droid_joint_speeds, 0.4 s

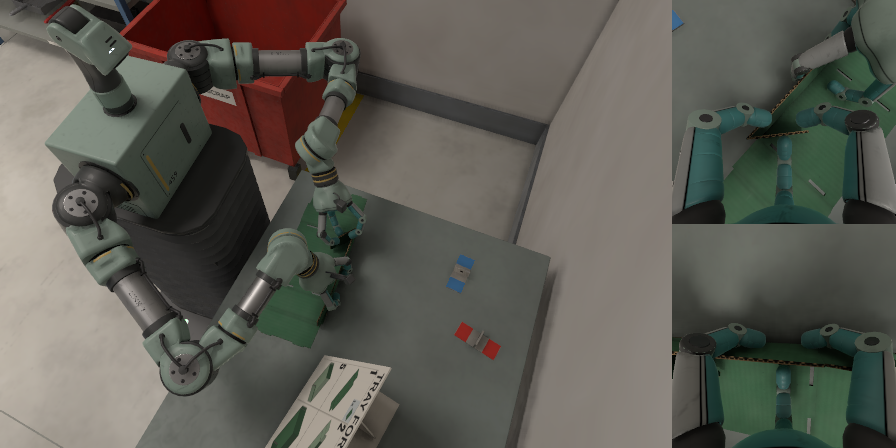R joints 68 35 -72 115 -153 104 -16, 513 -100 860, 32 18 -93, -48 -82 -33, 43, tips 0 -30 133, 26 14 132, -25 14 130. L joints 82 33 -89 122 -145 72 -33, 499 3 910, 42 -47 -78, -39 -86 32, 31, tips 0 23 133, 20 -12 133, -20 -11 133. Torso joints 318. Base. Camera 685 -466 1867, -20 46 -87, 94 33 -4

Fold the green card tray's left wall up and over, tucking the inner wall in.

[0.00, 0.00, 0.00, 0.00, 0.00, 0.00, 0.00, 0.73, 0.000, 0.005, -0.001, -0.008, -0.003, -0.002, 0.008, -0.004, -0.002, 0.14, 0.22, 0.02, -0.03, 0.66, 0.23, -0.21, 0.78, 0.000, 0.000, 0.000, 0.000, 0.000, 0.000, 0.000, 0.000, 0.000, 0.000, 0.000, 0.000, 0.000]
